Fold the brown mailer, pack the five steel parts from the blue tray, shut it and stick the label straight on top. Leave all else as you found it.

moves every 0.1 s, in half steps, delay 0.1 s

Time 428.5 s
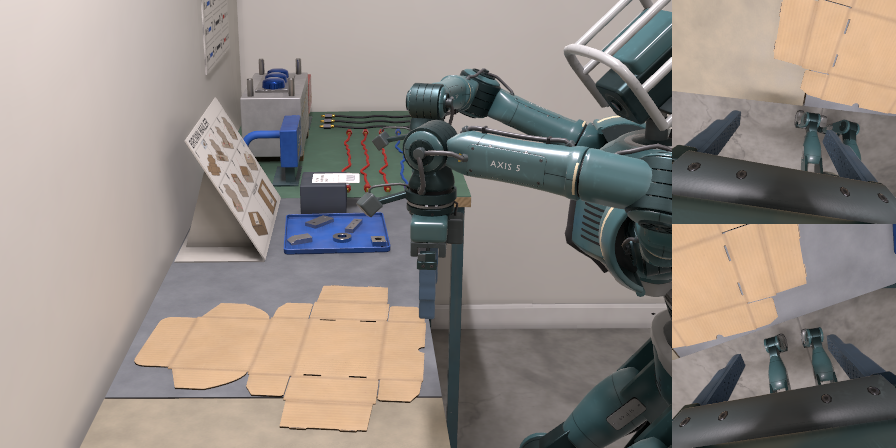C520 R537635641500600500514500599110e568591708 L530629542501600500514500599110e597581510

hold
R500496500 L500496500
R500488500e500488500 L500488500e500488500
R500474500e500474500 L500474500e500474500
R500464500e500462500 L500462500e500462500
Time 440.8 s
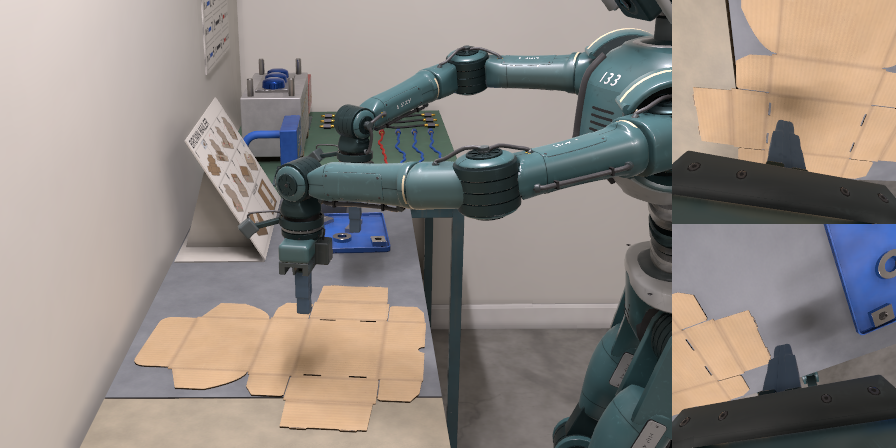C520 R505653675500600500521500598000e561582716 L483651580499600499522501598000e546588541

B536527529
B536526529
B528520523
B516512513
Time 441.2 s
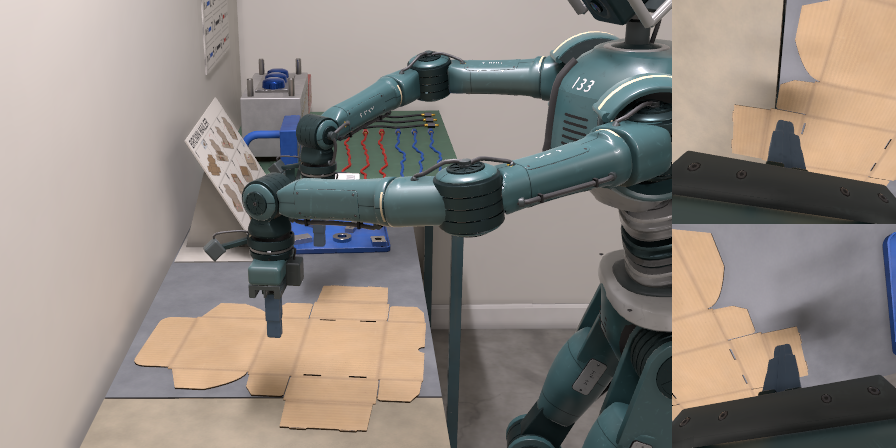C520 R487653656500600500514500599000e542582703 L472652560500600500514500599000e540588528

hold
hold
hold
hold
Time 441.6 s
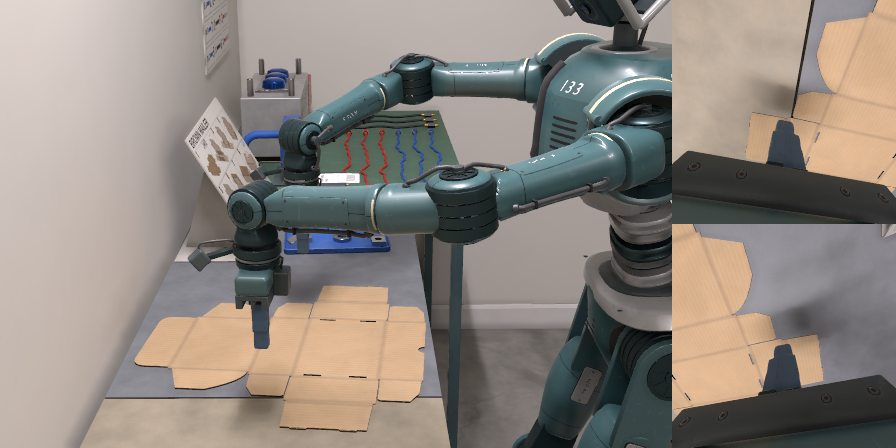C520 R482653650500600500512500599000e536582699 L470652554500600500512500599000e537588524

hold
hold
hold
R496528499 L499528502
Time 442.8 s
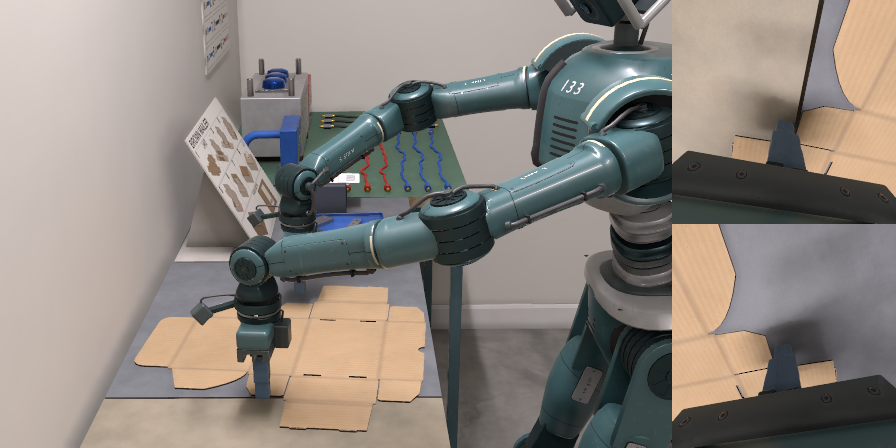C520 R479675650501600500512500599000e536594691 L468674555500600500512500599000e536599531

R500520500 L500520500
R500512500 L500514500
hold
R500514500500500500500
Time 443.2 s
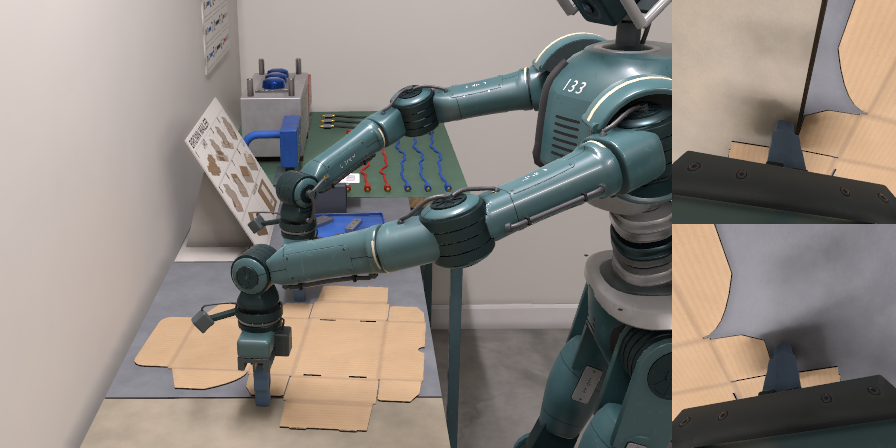C520 R479677650500600500512500599000e536596690 L468677554499600500512500599000e536600532

hold
hold
R499508494 L501508506
R499504490 L501504510
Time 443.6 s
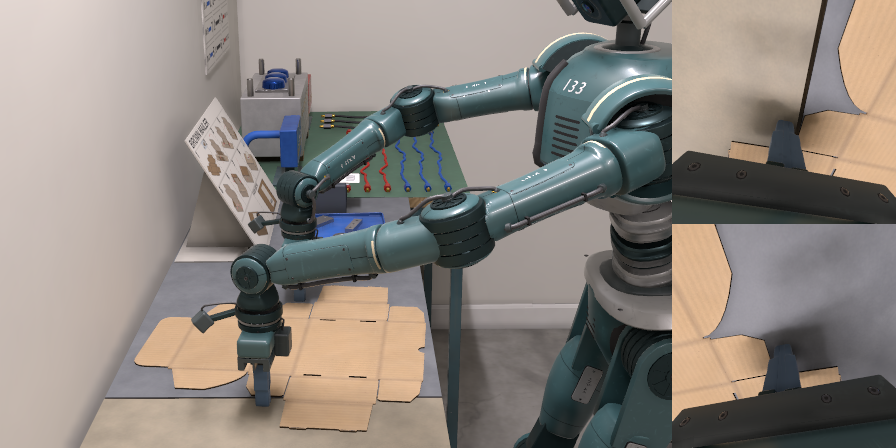C520 R479677650500600500512500599000e536596690 L468677554499600500512500599000e536600532

R499504480 L502502518
R499504480 L504502529503500499500
R506504499498498499500 L517502533503498499500
R508504520500494500500 L527502535500494500500
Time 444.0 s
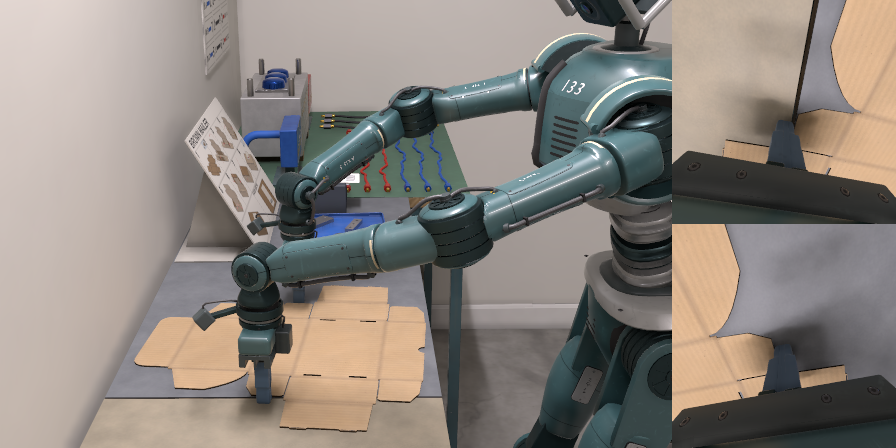C520 R479677648500600500512500599000e535596688 L469677557500600500512500599000e536600532

R512504532500492500500 L534502542501494498500
R514504536500492500500 L536502546503494499500
R514504536497494501500 L536502546503494499500
R513504535497494501500 L536502546503494499500
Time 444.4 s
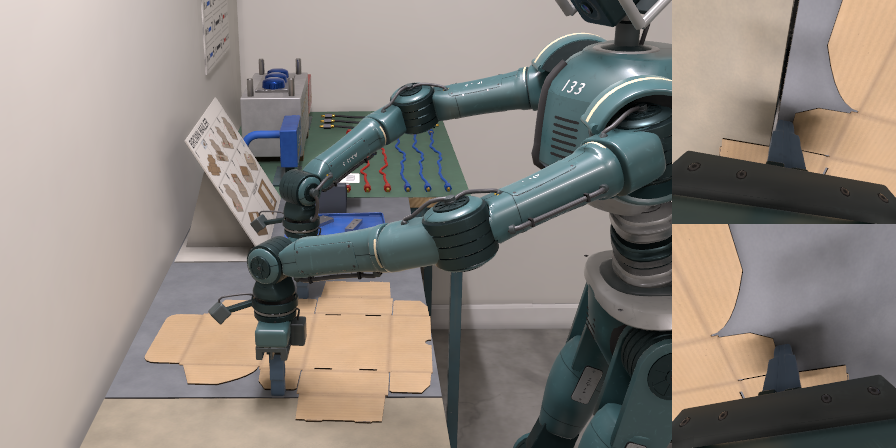C520 R482677654500600501507499600000e537595697 L475677564499600499506501600000e538600528

R514504536500492500500 L536502546504494498500
R512502532500492500500 L534502542504494498500
R508496517 L522502529
R504488498496498499500 L510502514
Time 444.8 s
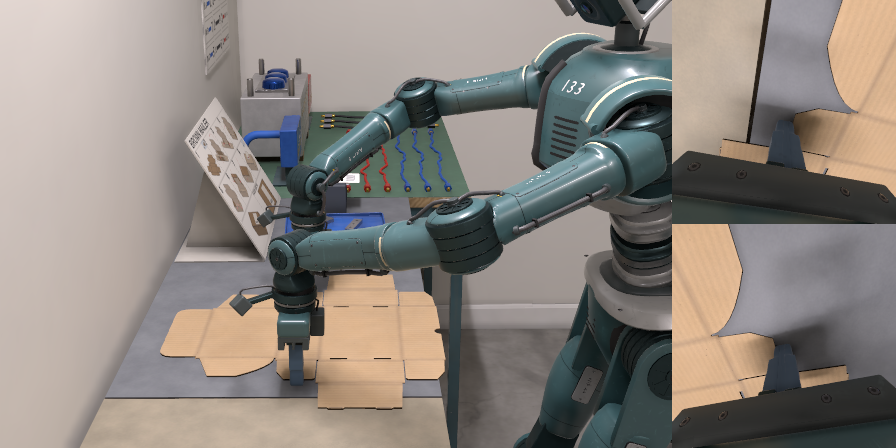C520 R484677661500600500502500600000e539594703 L482677571499600499502501600000e539600527

R500476486493500500500 L504502505
R499470480490500501500
R498468467480500501500
R499468451471500500500
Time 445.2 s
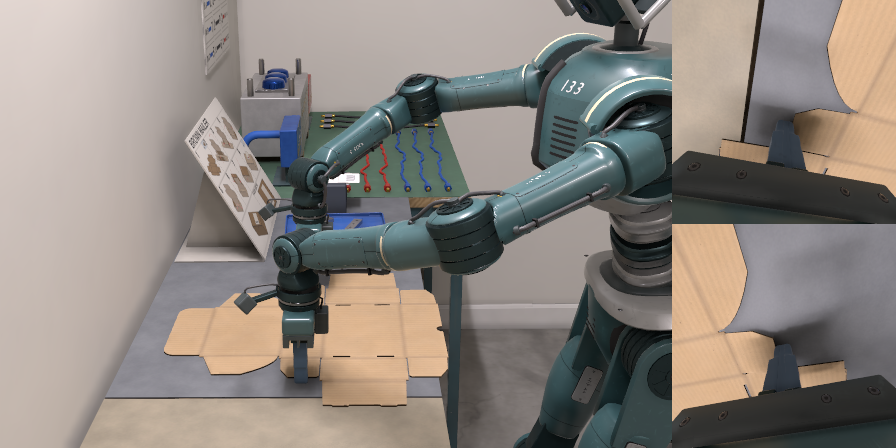C520 R484674661500600497502503600000e540592705 L482677571499600499502501600000e539600526

R499472430468498500500
R501482409468498500500 L501502513
R501504395462498499500
R495516417461500500500
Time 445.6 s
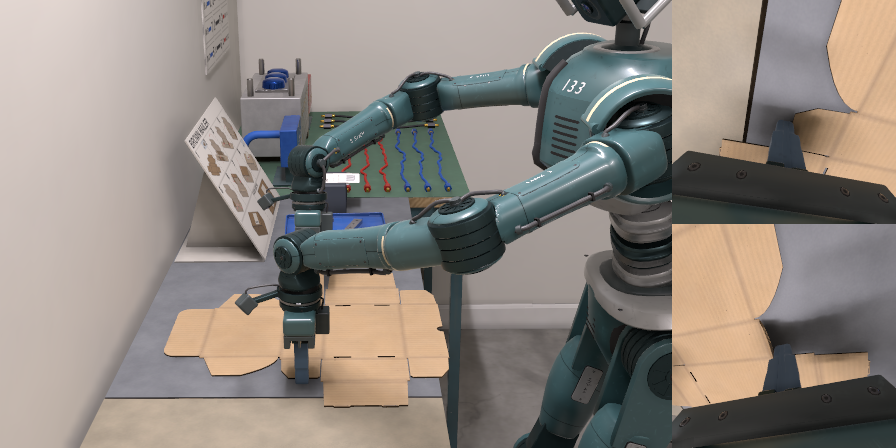C520 R484667649499597478501522597000e540593705 L483677571500600499502501600000e539600526

R496530437470500502500
R499540456484500502500
R499534473494500501500
R499520490497500501500
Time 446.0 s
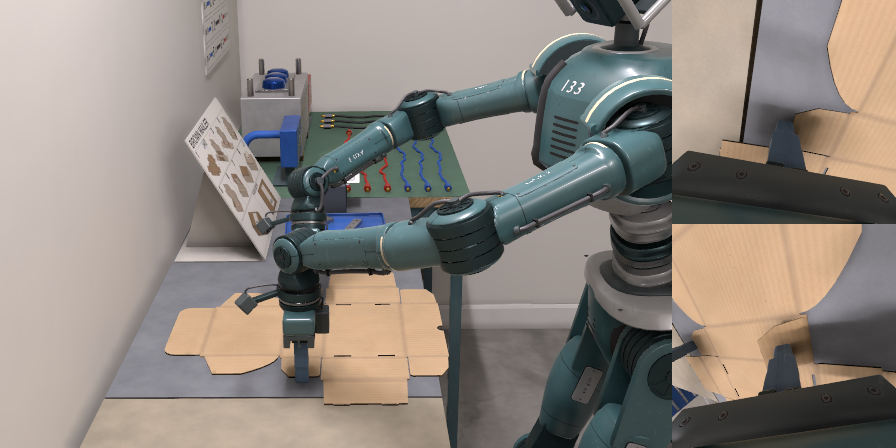C520 R484674635499591459501541591000e541601701 L483677572500600500502500600000e539600526

R499510497
R500504500 L499502502
R501474513508500498500 L499502494
R503438528516500498510e493444522 L498502489
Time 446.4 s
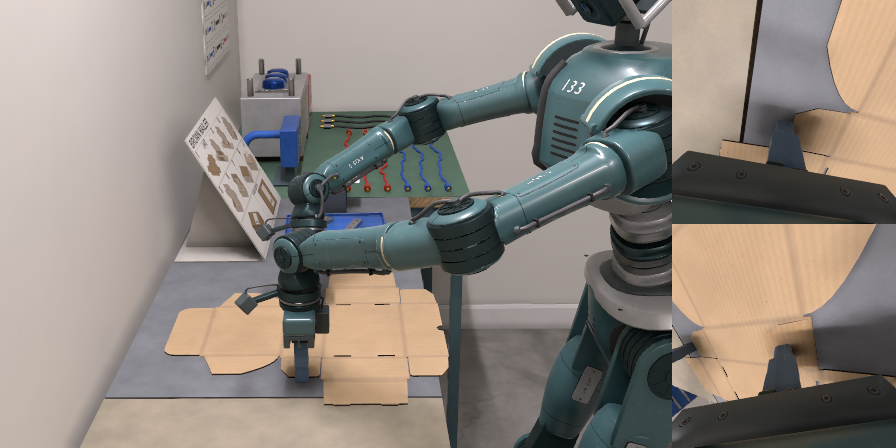C520 R484675634499591458501542591000e541603700 L483677572500600500502500600000e539600526

R505416539523500501508 L499502487
R512418537529500500518
R520446521526500498500
R527474506518500498531
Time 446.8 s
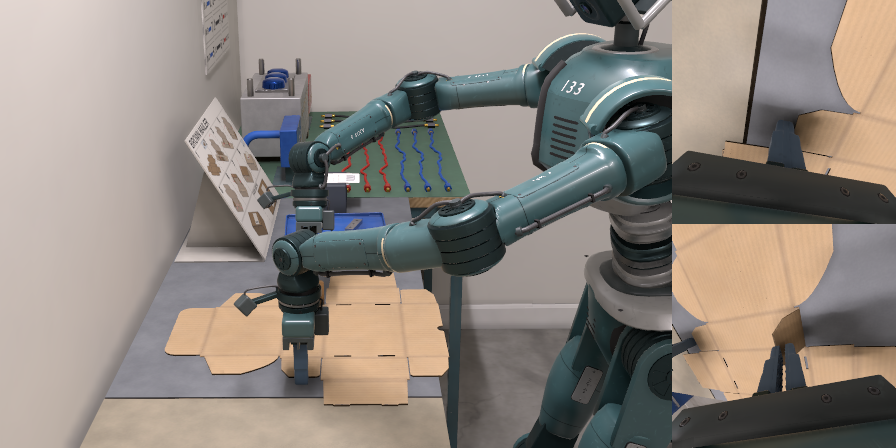C520 R485660640499596472501528596006e539590704 L483677570500600500502500600000e539600525

R529488496516500498500
R529490493514500500528
R530490491513500499500
R531492494513500499525
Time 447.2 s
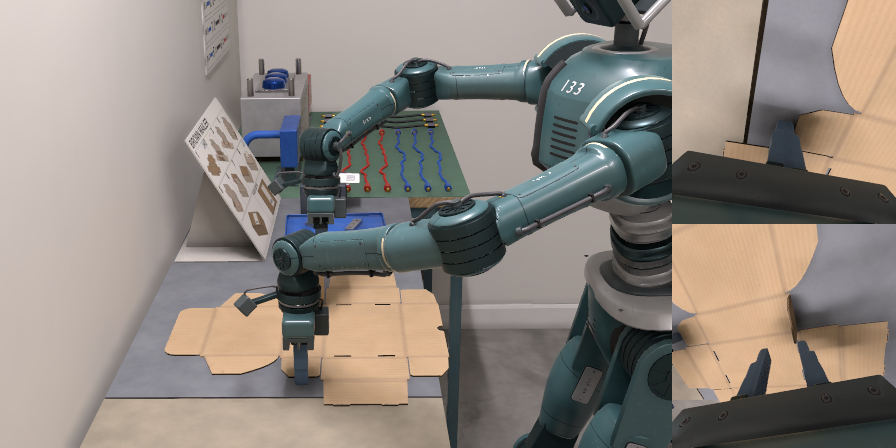C520 R492655640499599485501515599046e538583704 L483677570500600500502500600000e539600525

R529496493510500499500
R526500493510500499523
R523512494510500499500
R519526496510500499522
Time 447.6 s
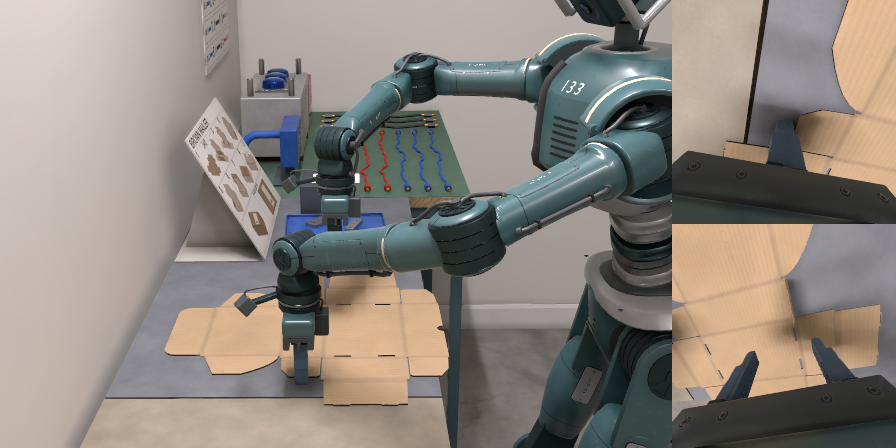C520 R498655639499600493502507600080e538582702 L483677570500600500502500600000e539600525

R516540498508500498500
R513552499506500499514
R508570498504500501500
R506580499
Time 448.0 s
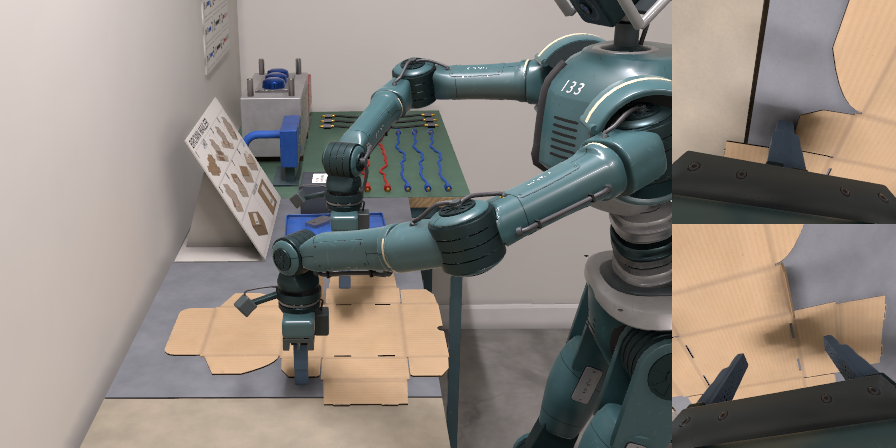C520 R501664638500600499502501600105e537587699 L483677570500600500502500600000e539600525

R503564499
R500538500500500500500
R500522500
R500518500
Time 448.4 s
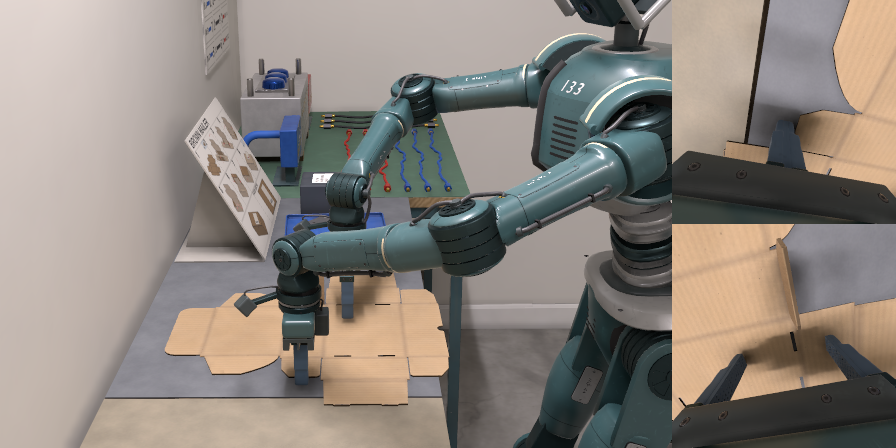C520 R502676638500600500502500600105e537592698 L483677570500600500502500600000e539600525

R500516500
R500520500
hold
hold
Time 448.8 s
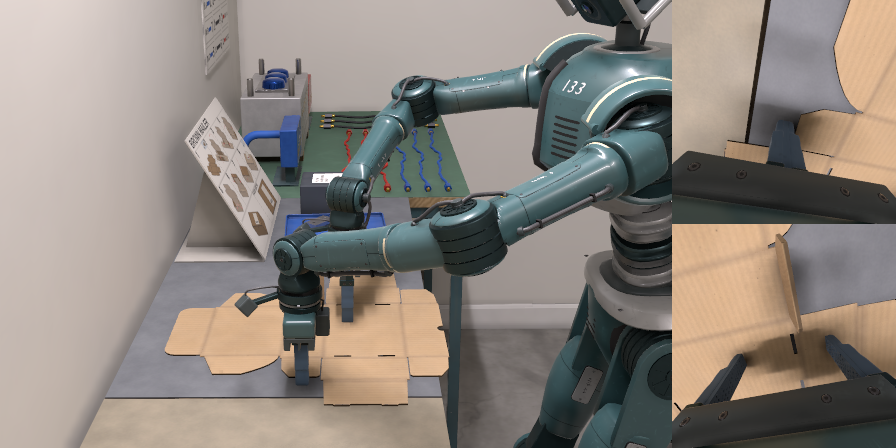C520 R502677638500600500502500600106e537592697 L483677570500600500502500600000e539600525

hold
L498502511
L499500519
L499492519
L498482511504500501500
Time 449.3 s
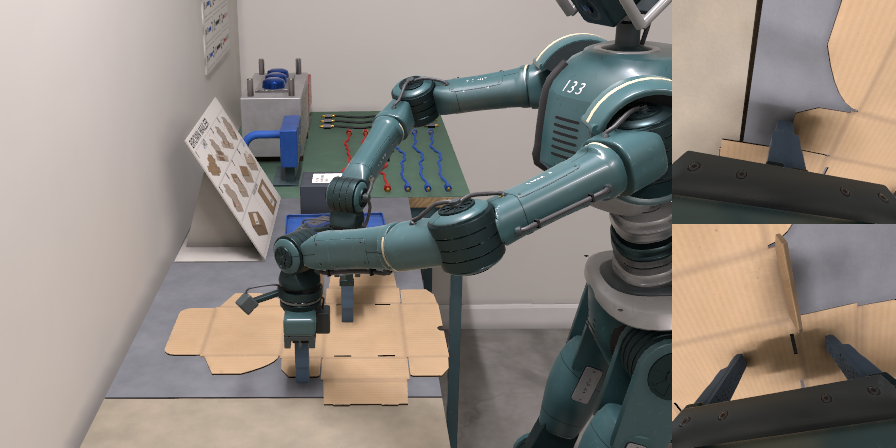C520 R502677638500600500502500600106e537592697 L483676571500600500502500600000e539600526

L499474516510502499500
L498470521514502500500
L499470538520500499500
L500474558528500497500
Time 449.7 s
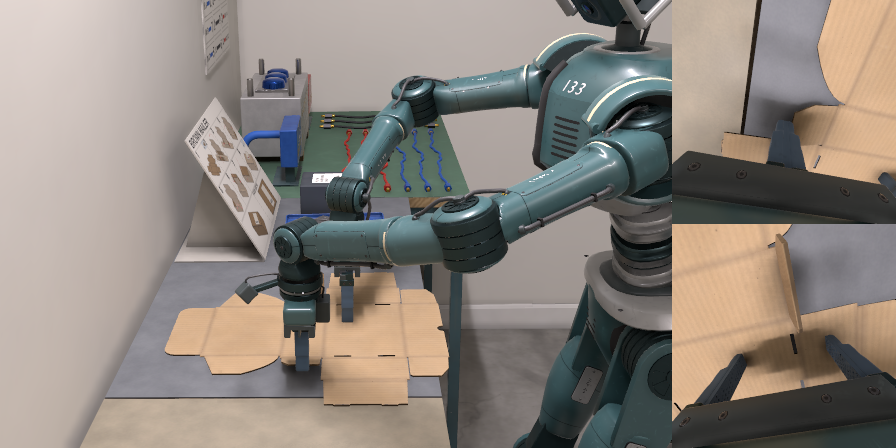C520 R502677638500600500502500600106e537592697 L483671573500600505502495600000e539599524

L501480580533502498500
R496502502500500500500 L497508483490500501500
L498520460480500501500
R498502503
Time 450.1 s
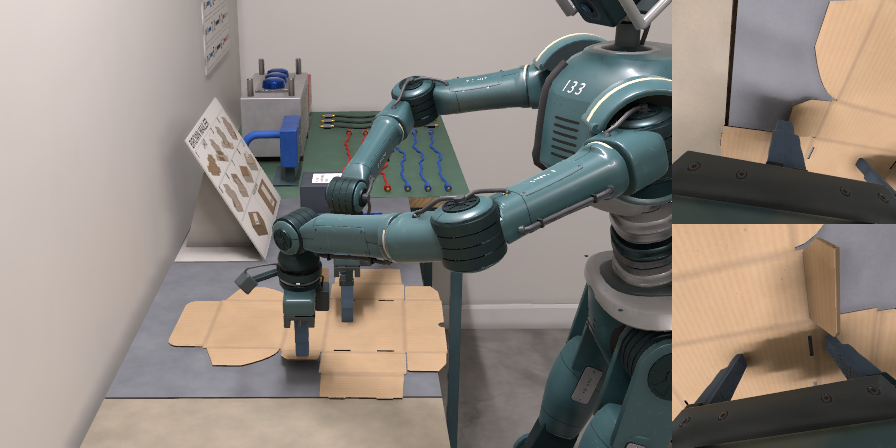C520 R502677638500600500502500600105e537592697 L483669575499600509501491600000e539598524

hold
hold
hold
R508490517499506502500 L499510502496502499500
